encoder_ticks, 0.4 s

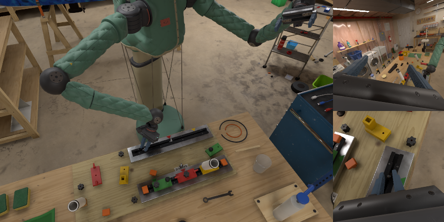R joints 83 76 -124 123 -138 83 144, 523 -547 61, 8 -52 -85, -99 -15 0, 22. L joints 57 29 -23 105 -83 60 -46, 813 68 681, 26 -96 -7, -88 -21 -42, 110. Torso joints 889. Base. Camera 1075 -866 1124, -48 43 -76, 67 74 -1
2997,2908,641,3446,476,2994,3690,22,2701,2373,1782,3246,1102,2725,1527,110,889,0,0,2048

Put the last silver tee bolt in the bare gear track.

3016,2918,656,3463,479,3003,3637,34,2701,2373,1783,3247,1102,2726,1527,110,889,0,0,2048
